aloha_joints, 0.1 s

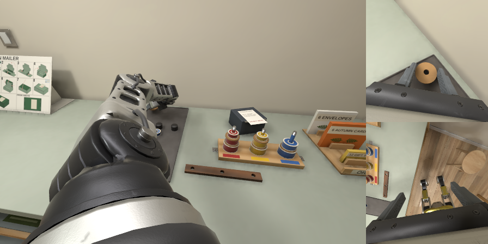R joints 129 6 -91 69 -54 106 -112, 398 15 381, 0 0 -100, 0 -100 0, 110. L joints 47 84 -78 42 -130 54 93, 215 880 45, -23 76 -60, 96 29 0, 51. Torso joints 357. Base. Head 69 33. Camera 72 83 451, 31 78 -54, 93 -36 0
[0.823, 1.460, -1.353, 0.740, -2.263, 0.937, 1.628, 0.46, 2.258, 0.105, -1.590, 1.207, -0.935, 1.847, -1.954, 1.00, 0.357, 0.000, 0.000, 0.000, 1.198, 0.570]

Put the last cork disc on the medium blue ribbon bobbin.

[0.920, 1.445, -1.296, 0.809, -2.360, 1.079, 1.613, 0.42, 2.258, 0.104, -1.590, 1.206, -0.935, 1.847, -1.955, 1.00, 0.357, 0.000, 0.000, 0.000, 1.197, 0.570]
